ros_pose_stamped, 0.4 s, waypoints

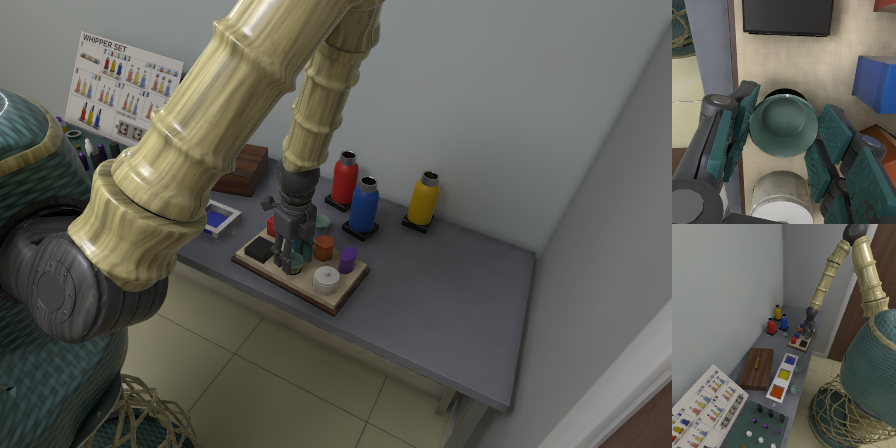R 482 -255 64, 1 1 -100, 96 -28 1, 49. Base. Camera -137 -627 765, 71 32 -63, 48 -87 10
pose: {position: {x: 0.4822, y: -0.2547, z: 0.0641}, orientation: {x: 0.801, y: 0.598, z: 0.007, w: 0.000}}
gripper: {position: 0.0485}
base: {forward: 0.0000, left: 0.0000, turn_left: 0.000}

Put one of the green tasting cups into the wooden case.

pose: {position: {x: 0.4827, y: -0.2539, z: 0.0502}, orientation: {x: 0.801, y: 0.598, z: 0.006, w: 0.002}}
gripper: {position: 0.0380}
base: {forward: 0.0002, left: 0.0000, turn_left: 0.000}
